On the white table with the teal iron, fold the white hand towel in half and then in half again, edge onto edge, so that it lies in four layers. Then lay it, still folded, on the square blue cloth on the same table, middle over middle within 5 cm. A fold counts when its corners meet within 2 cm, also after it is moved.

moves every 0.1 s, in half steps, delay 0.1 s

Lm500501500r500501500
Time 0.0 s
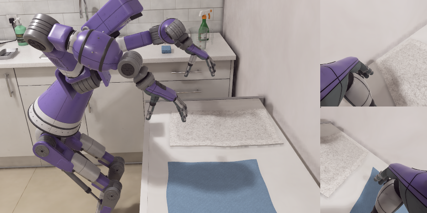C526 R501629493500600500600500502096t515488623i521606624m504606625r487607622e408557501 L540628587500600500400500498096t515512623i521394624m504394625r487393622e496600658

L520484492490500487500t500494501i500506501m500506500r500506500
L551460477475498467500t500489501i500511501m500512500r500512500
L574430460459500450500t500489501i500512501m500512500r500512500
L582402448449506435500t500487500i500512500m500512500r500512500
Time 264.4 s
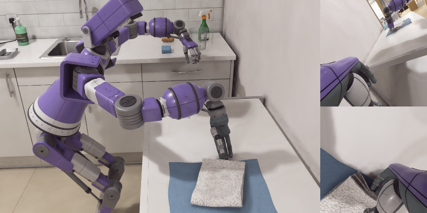C526 R550662485511561422522575562044t515517624i521576626m504576626r488578621e473622491 L539648691513597478453526584045t515483625i521423626m504423625r488423621e452606718

R509454533498500501500
R504440526
R497428519496500502500e515464511
R492418512494500502500
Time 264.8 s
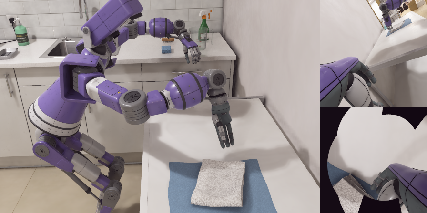C526 R551650490511560421521576561044t515517624i521576626m504577626r488578621e476618494 L539648691513597478453526584045t515483625i521423626m504423625r488423621e452606718

R492426508494500502500
R493448505494500502500
R497474503
R500490500
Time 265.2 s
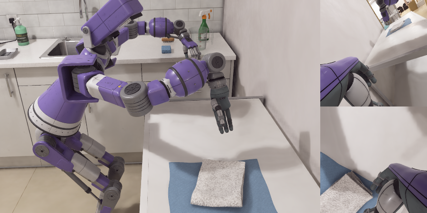C526 R550639492510557419520579558044t515517624i521576626m504577626r488578621e478613495 L539648691513597478453526584045t515483625i521423626m504423625r488423621e452606718

hold
R500500500
R500502500502500499500
R500510494508500499500
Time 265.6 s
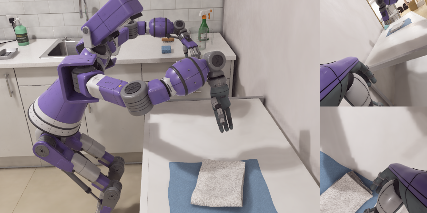C526 R550638492510558419520579558044t515517624i521576626m504577626r488578621e478612495 L539648691513597478453526584045t515483625i521423626m504423625r488423621e452606718

R499520483514502496500
R497534471522504495500
R496544465528504495500
R497546462532502493500
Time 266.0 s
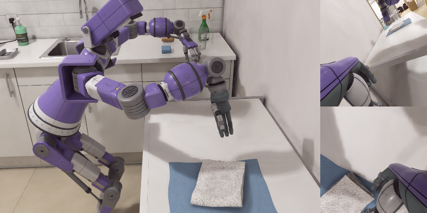C526 R549645487510568428524569568044t515517624i521577626m504577626r488578621e474615492 L539648691513597478453526584045t515483625i521423626m504423625r488423621e452606718

R498544464529502492500
R497534471524502494500
R498524479516502496500
R499512492
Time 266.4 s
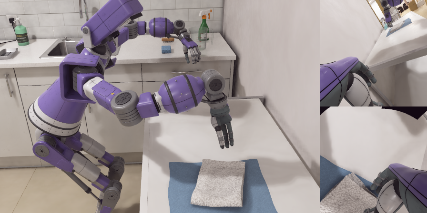C526 R549653481513579440527555579044t515517624i521577626m504577626r488578621e470619488 L539648691513597478453526584045t515483625i521423626m504423625r488423621e452606718

R499504498502500499500
R500500500
hold
R500500500502500499500t500498500i500502500m500502500r500501500
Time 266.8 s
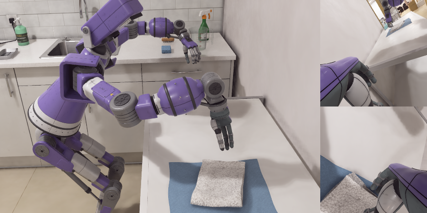C526 R549653481513580441528554579044t515517624i521577626m504577626r488578621e469619488 L539648691513597478453526584045t515483625i521423626m504423625r488423621e452606718

R495502498508504499500t500492500i500507500m500508500r500507500
R486504493514508498500t500487500i500513500m500513500r500512500
R477506486524514496500t500486500i500514500m500513500r500513500
R471508482534518492500r500509500
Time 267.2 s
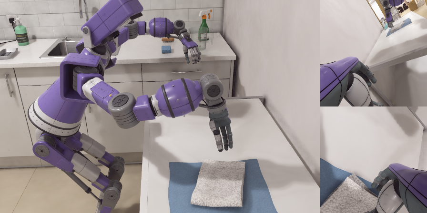C526 R546654480511585448533546583067t515506625i521588626m504588626r488588622e466620486 L539648691513597477453526584045t515483625i521423626m504423625r488423621e452606718

R465508478542522491500
R460510478544524492500
R462510477543524493500
R461512475543524493500
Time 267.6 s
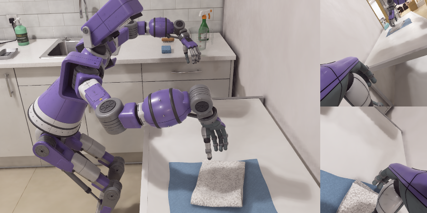C526 R539657477510596474549518586076t515501624i521593626m504592626r487593622e456622480 L539648691513597477453526584045t515483625i521423626m504423625r488423621e452606718

R462512477542522491500
R462512477542524491500
R466512480540522492500
R471514482536520493500
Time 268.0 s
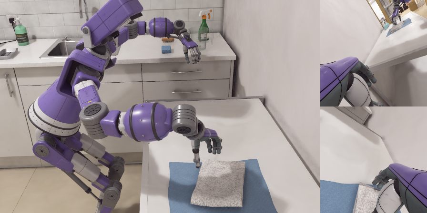C526 R531659473514599501562490578076t515501624i521593626m504592626r487593622e444622475 L539648691513597477453526584045t515483625i521423626m504423625r488423621e452606718

R479516487524512496500
R486520493514506498500
R493524499
R497526499
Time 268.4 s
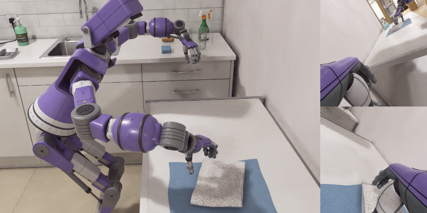C526 R528663472517598513567479572076t515501624i521593626m504592626r487593622e439622474 L539648691513597477453526584045t515483625i521423626m504423625r488423621e452606718

R500528500
R500530500
R500528500
R500524500
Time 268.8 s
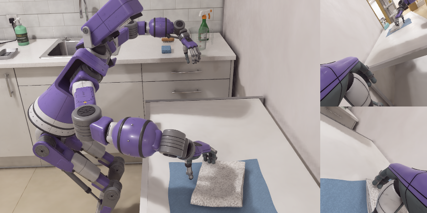C526 R528669472517598513567479572076t515501624i521593626m504592626r487593622e440623474 L539648691513597478453526584045t515483625i521423626m504423625r488423621e452606718

hold
R500504500
R500504500
Rt501500500m500501500
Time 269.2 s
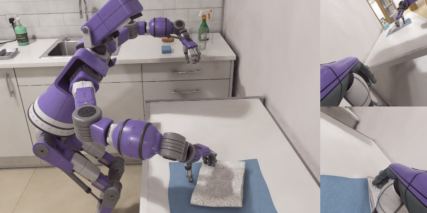C526 R528670472516598513567480572076t514501624i521593626m504592626r487593622e440624474 L539648691513597478453526584045t515483625i521423626m504423625r488423621e452606718

hold
hold
Rt501498500i500502500m500503500r500502500
R502506504t501497500
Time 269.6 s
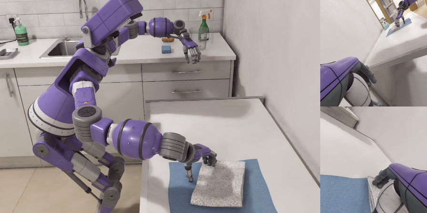C526 R528670472516598512567480572077t515501624i521593626m504593625r487593622e440624474 L539648691513597478453526584045t515483625i521423626m504423625r488423621e452606718

R504506505500500500500t501495500i500503500m500505500r500504500e498494501
R504506505498500501500t501494500i500503500m500505500
R504506505t502495500
Rm501503499r500501500
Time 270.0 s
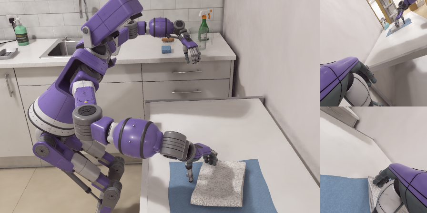C526 R529670473516598511567481572085t514497625i521597626m504598625r487597622e440623474 L539648691513597477453526584045t515483625i521423626m504423625r488423621e452606718

hold
Rt502497499
hold
Rm500498500
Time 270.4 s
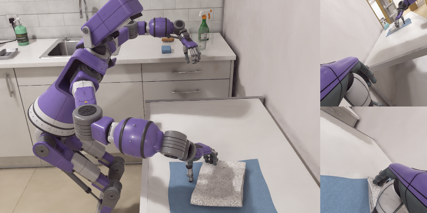C526 R529670473516598511567481572087t514496624i521597626m505599625r487597622e440623474 L539648691513597477453526584045t515483625i521423626m504423625r488423621e452606718

Rm499498501
R499502498t502498500
R499488498t503498500
R498472496t501502500i500499500m500497500r500498500
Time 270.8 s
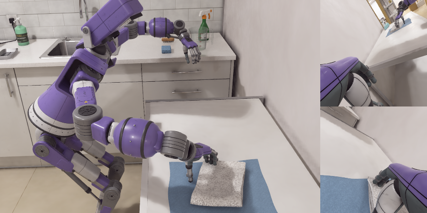C526 R529670473516598511567481572087t516495624i521597626m504598625r487597622e440623474 L539648691513597478453526584045t515483625i521423626m504423625r488423621e452606718

R494470490494502490500t499504501i499500500m500499500r500496500
R489482483487502479500t499511502i500496501m500498500
R482492473481502469500t499502500i500498500m500498500r500499500
R482498466476502462500t500506500i500498500r500498500
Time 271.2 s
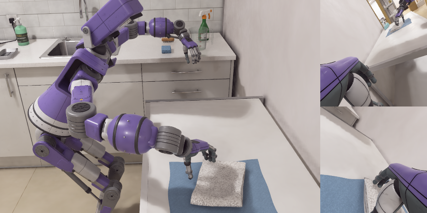C526 R527665469528596503565478573078t515502625i521594626m504595625r487594622e432617473 L539648691513597478453526584045t515483625i521423626m504423625r488423621e452606718

R482502466476504462500t500512500i500495500m500496500r500501500
R483506470477504466500t500498500i500502500m500499500
R494510476484502478500t500494499i500501499m500501500
R508514482493500488500
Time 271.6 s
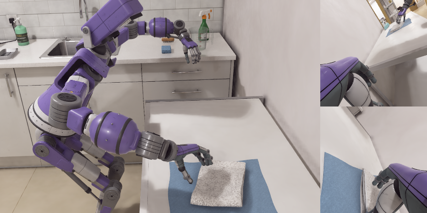C526 R525666462549586488561475575075t515503625i521594626m504593625r487594622e423610472 L539648691513597477453526584045t515483625i521423626m504423625r488423621e452606718

R517514489498500496500m500501500
R520510492
R521504493498500501500
R519504494498500501500
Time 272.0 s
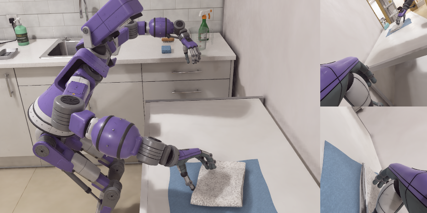C526 R529668460550585487561475575080t515499624i521594625m504594625r487594622e426613472 L539648691513597478453526584045t515483625i521423626m504423625r488423621e452606718

R514506498495500504500
R509510501492500508500
R505510502490500508500
R503510501492500506500
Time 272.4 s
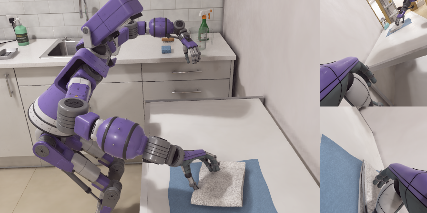C526 R531669460547587483562481576080t515499624i521594625m504594625r487594622e429615472 L539648691513597478453526584045t515483625i521423626m504423625r488423621e452606718

R503508501494500502500
hold
hold
Rt499501501
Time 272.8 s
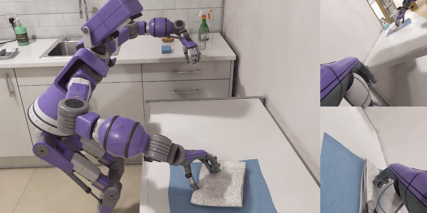C526 R531670460546587481562484577080t515499624i521594625m504594625r487594622e429616472 L539648691513597478453526584045t515483625i521423626m504423625r488423621e452606718

R500506500t499499501i501502501m500502500r500502500
R501506502t500498501i501503501r500503500
R503506503499498503500t500497500i501504500m500503500r500503500
R504506505t501494499i501506499m500504500r500504500
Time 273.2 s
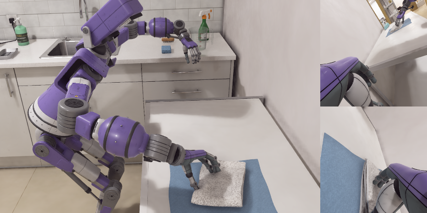C526 R531670460546587481562484577082t514499625i521595626m504596625r487597622e429616472 L539648691513597477453526584045t515483625i521423626m504423625r488423621e452606718

R505506507499496503500t501493499i501507499
Rt501493499i501507499
R501506502500498500500
Rt502496499
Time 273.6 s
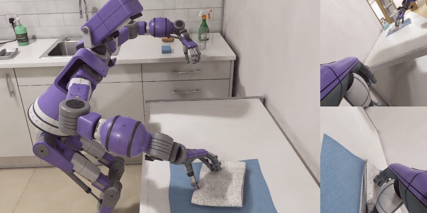C526 R532670461545587481561485578092t514494625i521602625m504599625r487600622e430616472 L539648691513597477453526584045t515483625i521423626m504423625r488423621e452606718

Rt501501500i500498501m500499500r500496500
Rt501507501i500494501m500498500r500495500
Rt501512502i500491502m500496500
hold
